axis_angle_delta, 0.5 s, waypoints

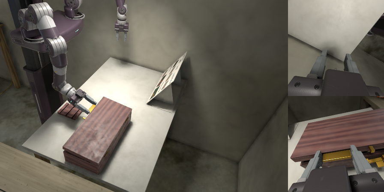R 446 -275 134, 90 0 -43, 0 -100 0, 70. L 366 299 302, 0 0 -100, -94 -34 0, 44. Base. Camera 972 -1059 1060, -20 73 -66, 93 35 11

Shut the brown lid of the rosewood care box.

right position: -0.3 0.0 -1.6; rotation: 0.14 0.99 0.05 0.1; gripper: 6.2
left position: 0.0 0.0 0.0; rotation: -0.99 0.10 0.04 0.1
